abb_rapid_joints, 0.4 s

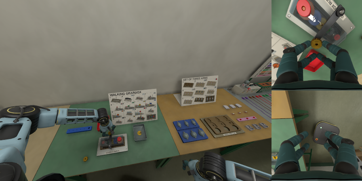R joints 52 76 -101 133 -132 64 49, 261 -255 129, -1 0 -100, -95 -32 0, 41, tips 19 -29 131, 19 28 131, -19 28 131, -19 -29 131. L joints 67 58 -107 102 -115 59 -160, 406 283 97, 3 4 -100, -83 55 0, 25, tips 19 20 132, 19 -21 131, -19 -7 127, -19 7 127. Torso joints 832. Base. Camera 136 16 781, 74 15 -66, 20 -98 0
T_ROB_R: MoveAbsJ [52.1,75.5,-100.6,132.8,-132.1,64.5,49.5], vmax, fine, tool0;
T_ROB_R: g_MoveTo 41.2;
T_ROB_R: Set_thumb [18.8,-29.0,131.3];
T_ROB_R: Set_index [18.6,28.4,130.8];
T_ROB_R: Set_middle [-18.6,28.4,131.2];
T_ROB_R: Set_ring [-18.6,-29.1,130.6];
T_ROB_L: MoveAbsJ [67.4,58.1,-107.3,101.5,-115.3,58.8,-160.0], vmax, fine, tool0;
T_ROB_L: g_MoveTo 24.9;
T_ROB_L: Set_thumb [18.9,19.6,131.5];
T_ROB_L: Set_index [18.6,-21.4,131.5];
T_ROB_L: Set_middle [-18.6,-6.7,126.9];
T_ROB_L: Set_ring [-18.6,7.2,126.8];
Set_torso [832.4];
Set_base [0.0,0.0,0.0];

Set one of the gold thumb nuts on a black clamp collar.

T_ROB_R: g_MoveTo 41.5;
T_ROB_R: Set_index [18.6,28.7,130.9];
T_ROB_R: Set_middle [-18.6,28.8,131.2];
T_ROB_R: Set_ring [-18.6,-29.5,130.6];
T_ROB_L: MoveAbsJ [62.8,59.3,-102.0,102.7,-115.7,62.7,-114.5], vmax, fine, tool0;
T_ROB_L: g_MoveTo 38.4;
T_ROB_L: Set_thumb [18.9,27.0,131.6];
T_ROB_L: Set_index [18.6,-28.3,131.0];
T_ROB_L: Set_middle [-18.6,-22.8,130.2];
T_ROB_L: Set_ring [-18.6,22.3,130.1];
